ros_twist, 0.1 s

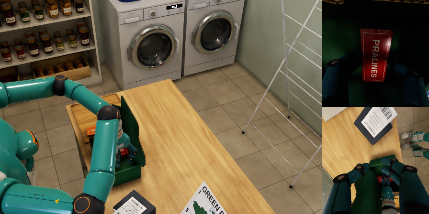R 462 -194 1075, 14 -1 -99, -95 28 -13, 25, tips 0 -22 145, 12 21 146, -12 20 146. L 480 33 878, -1 0 -100, 0 100 0, 51, tips 0 33 145, 12 -35 147, -12 -35 147. Base. Camera 249 -999 2044, 31 69 -65, 91 -41 0

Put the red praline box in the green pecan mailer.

right_twist: {linear: {x: 0.000, y: 0.000, z: 0.000}, angular: {x: 0.00, y: 0.00, z: 0.00}}
right_gripper: {position: 0.026}
right_thumb: {thumb_x: 0.000, thumb_y: 0.000, thumb_z: 0.000}
right_index: {index_x: 0.000, index_y: 0.000, index_z: 0.000}
right_middle: {middle_x: 0.000, middle_y: 0.000, middle_z: 0.000}
left_twist: {linear: {x: 0.001, y: 0.001, z: -0.018}, angular: {x: 0.00, y: 0.00, z: 0.00}}
left_gripper: {position: 0.037}
left_thumb: {thumb_x: 0.000, thumb_y: 0.132, thumb_z: 0.063}
left_index: {index_x: 0.000, index_y: -0.115, index_z: 0.040}
left_middle: {middle_x: 0.000, middle_y: -0.115, middle_z: 0.040}
cmd_vel: {linear: {x: 0.000, y: 0.000}, angular: {z: 0.00}}
